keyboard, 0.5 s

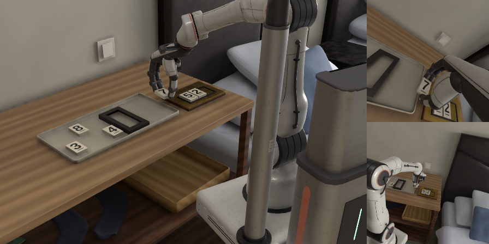R -60 716 1528, 0 100 -1, -61 0 79, 56, tips 21 29 176, 34 105 178, 9 105 178, -14 60 79, -31 59 72. Base. Camera 785, 0 48 87, 100 -1 0

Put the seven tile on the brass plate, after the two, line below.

> d95 w72 q6 x15
